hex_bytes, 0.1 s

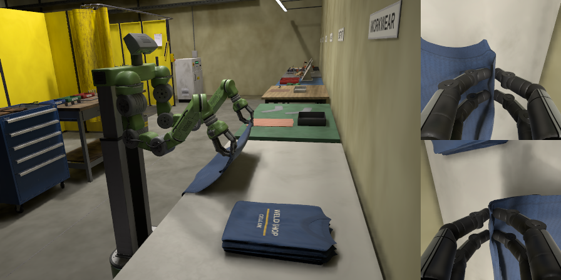R 69 439 1319, 51 85 -13, -83 52 22, 0, tips 18 -6 147, 18 11 147, -18 10 147, -18 -7 147. L 221 440 1897, 50 85 -13, 83 -52 -22, 1, tips 18 9 147, 18 -8 146, -18 -8 146, -18 8 147. Base. Camera 1448, -1 28 96, 100 5 0

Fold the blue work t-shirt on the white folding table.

8007418238307FD800FFF8008008008008008008008008008008008008018C28227D1801800FF0800800800800800800800800800800800800800800800
